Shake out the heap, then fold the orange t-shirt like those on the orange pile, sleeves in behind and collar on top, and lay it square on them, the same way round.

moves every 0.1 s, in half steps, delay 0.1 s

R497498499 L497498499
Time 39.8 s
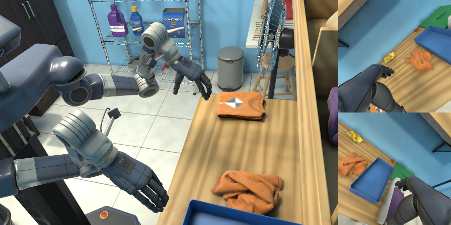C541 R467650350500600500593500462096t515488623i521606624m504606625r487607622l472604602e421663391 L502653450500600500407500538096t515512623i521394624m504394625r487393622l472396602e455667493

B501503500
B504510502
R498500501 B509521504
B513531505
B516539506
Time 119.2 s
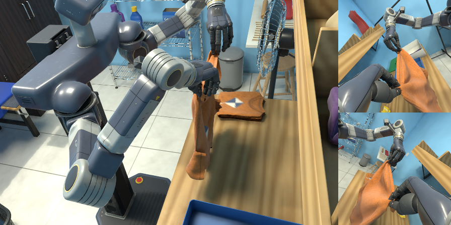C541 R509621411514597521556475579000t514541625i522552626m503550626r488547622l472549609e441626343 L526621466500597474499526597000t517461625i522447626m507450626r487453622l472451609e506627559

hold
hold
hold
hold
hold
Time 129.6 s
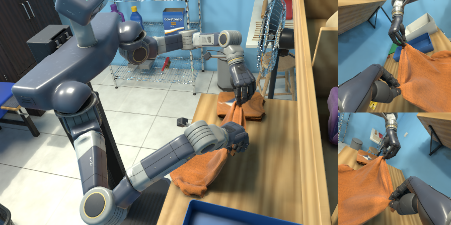C541 R530674404515598515568479570000t514541625i522552626m503550626r488547622l472549609e441655345 L547674460504598480481520596000t516461625i522447626m507450626r487453622l472451609e505655558

hold
hold
hold
hold
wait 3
R506506498498502501500 L506506500500498500500
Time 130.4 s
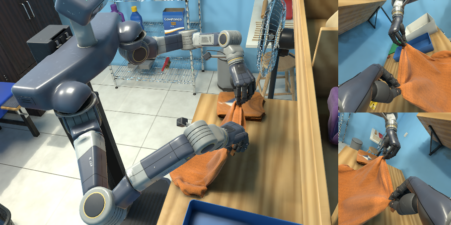C541 R530674404515598515568479570000t514541625i522552626m503550626r488547622l472549609e441655345 L547674460504598480481520596000t516461625i522447626m507450626r487453622l472451609e505655558

R516516496 L516516496
R526524494500504500500 L523524493500498500500
R528528490500504500500 L528528490500496500500
R530530489498504501500 L531530491502496499500
R531532491498504501500 L531530491502496499500
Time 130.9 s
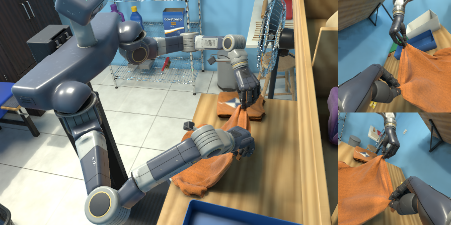C541 R534678403515598514570479568000t514541625i522552626m503550626r488547622l472549609e443657346 L551678459504598480479520596000t516461625i522447626m507450626r487453622l472451609e506657555

R529532492498504501500e519504509 L531530491500496500500e510506483
R528530490498504501500 L531532491500496500500
R530530489499504498500 L530532489502496499500
R531532491500504500500 L528532490501496497500
R529532492498504501500 L529532492499496498500
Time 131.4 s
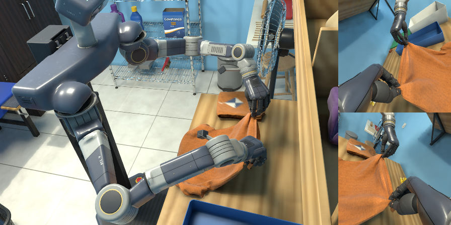C541 R544688400514598513573481566000t514541625i522552626m503550626r488547622l472549609e448659349 L561688455504598482476519595000t516461625i522447626m507450626r487453622l472451609e509659550

R529532492498506501500 L529532492500496500500
R528532490 L528532490502496499500
R528532490498504501500 L528532490502496499500
R527532493498504501500e521504515 L528532490502496499500e510502472
R527534493499504498500e520504517 L529532492502496499500e511502474
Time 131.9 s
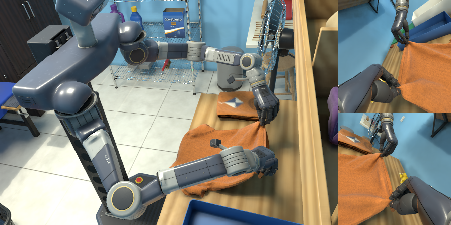C541 R553698397513598511576483563000t514541625i522552626m503550626r488547622l472549609e454662354 L570698453505598483472518594000t516461625i522447626m507450626r487453622l472451609e511663543

R528534490499506498500 L527532493500494500500e508506473
R527534493498506501500 L527534493500494500500
R527532493498506501500 L527534493502496499500
R527534493498506501500 L527534493502494499500
R527534491498506501500 L527534491502494499500
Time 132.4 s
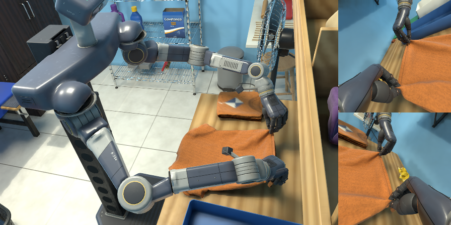C541 R562707394513599510579484559000t514541625i522552626m503550626r488547622l472549609e460664359 L579708450505599484468517593000t516461625i522447626m507450626r487453622l472451609e513664536

R527534491498504501500 L527534491502494499500
R527534493498504501500 L525534492502494499500
R526534494498506501500 L526534494502496499500
R522530495500506500500 L524530494502496499500
R519526494500504500500 L519526494500496500500
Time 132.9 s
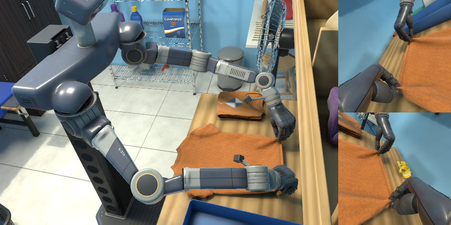C541 R570718392512599508582486556000t514541625i522552626m503550626r488547622l472549609e467666366 L587718448506599486464515592000t516461625i522447626m507450626r487453622l472451609e515666526

R514520496 L514518496500496500500
R508512499497502499500 L508512499
L502504499
R497500499
hold
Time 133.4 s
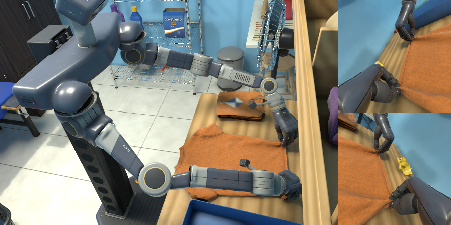C541 R574723391512599507583486554000t514541625i522552626m503550626r488547622l472549609e470666371 L591723447505599486461515591000t516461625i522447626m507450626r487453622l472451609e515667520

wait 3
R496498502
R496496502
R496496502
hold
hold
Lt504460478i497523489r500499500l500499500
Lt502472487i498514494m498504496r499493501l498494501
Lt500497497i499493500m498490499r499482502l498485502
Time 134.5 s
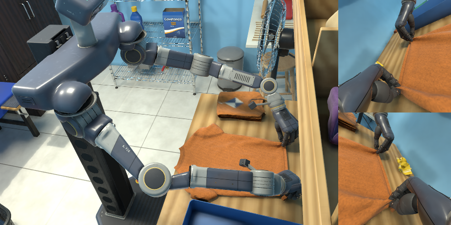C541 R574723391512599507583486554000t514541625i522552626m503550626r488547622l472549609e470666371 L591723447506599486461515591000t516461625i522447626m507450626r487453622l472451609e515667520

Lt499516499i499482499m498481499r500479501l499479501
Lt499521500i499481499r500480500
Lt499523501i499483498m499485500r501490498
Lt500510500i500494499m500493500r501495499l502493499
Lt500502500
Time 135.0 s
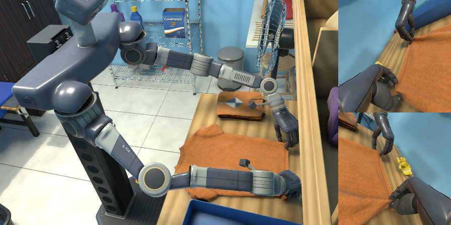C541 R574723391512599507583486554000t514541625i522552626m503550626r488547622l472549609e470666371 L591723447506599487461515591033t515477624i521428625m504431625r487429622l471430610e515667520

hold
Li500501501
hold
Lt500499500m500501500
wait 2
L498496501
L496480502503502501500
L494460502504504500500
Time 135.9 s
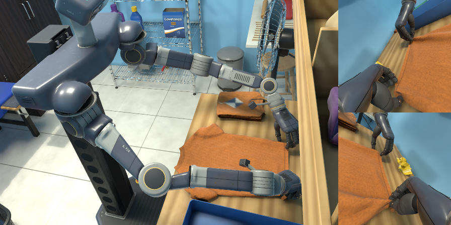C541 R574723391512599507583486554000t514541625i522552626m503550626r488547622l472549609e470666371 L591723447506599487461515591036t515479624i521427626m504428625r488428622l473425609e515667520

R496498502 L493446503504504500500e514468507
L488442503505506502500
L482448499505508502500
L473458492503508503500
L461464484503508501500
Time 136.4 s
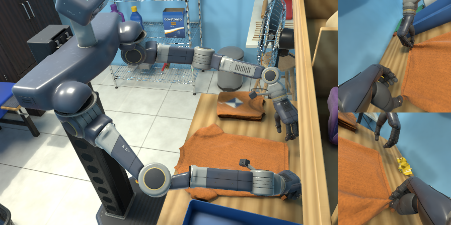C541 R574723391512599507583486554000t514541625i522552626m503550626r488547622l472549609e470666371 L589711447504599490465510593036t515479624i521427626m504428625r488428622l473425609e518659523

L450468475503508501500
L441470468503508501500
L434472463503508501500e500488511
L430476458503508501500e502486506
L427480455501508502500e502492499
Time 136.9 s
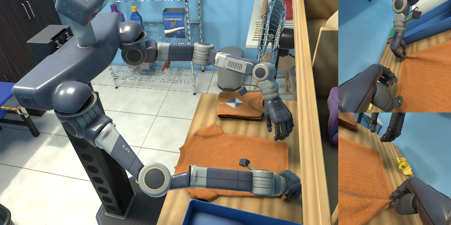C541 R574723391512599507583486554000t514541625i522552626m503550626r488547622l472549609e470666371 L575701440503600493473507596036t515479624i521427626m504428625r488428622l473425609e518657527

L426484458501508502500e502496495
L428488459503508501500e502496490
L432492462503510501500e503494488
L433496465502510499500e503496488
L434498467502510499500e503498486
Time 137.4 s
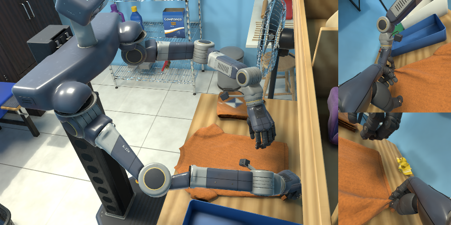C541 R574723391512599507583486554000t514541625i522552626m503550626r488547622l472549609e470666371 L555698428501600495481505598036t515479624i521427626m504428625r488428622l473425609e518655526

L435500469501510502500e502502484
L433502470501510502500e503500481
L430504469503510501500
L430502469502510499500
L430504469502512499500
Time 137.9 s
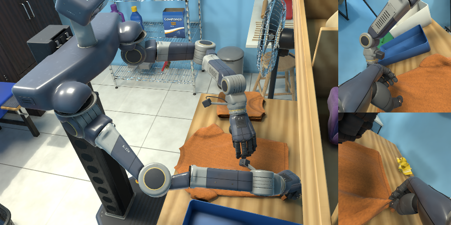C541 R574723391512599507583486554000t514541625i522552626m503550626r488547622l472549609e470666371 L537698419501600497490503599036t515479624i521427626m504428625r488428622l473425609e519654523

L433506470503512501500
L433506470503510501500e502500469
L436508471502510499500e502496469
L439508469500510500500e501498467
L444508470501510502500
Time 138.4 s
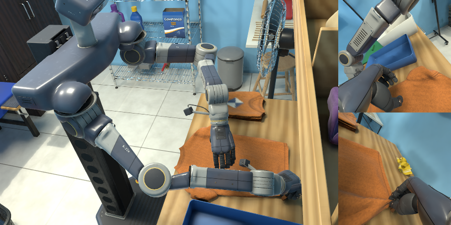C541 R574723391512599507583486554000t514541625i522552626m503550626r488547622l472549609e470666371 L518700411501600499501501600036t515479624i521427626m504428625r488428622l473425609e520654515

L446510471503512501500
L451518471502512499500
L457524470500512500500
L466534475500512500500
L473540481500512500500
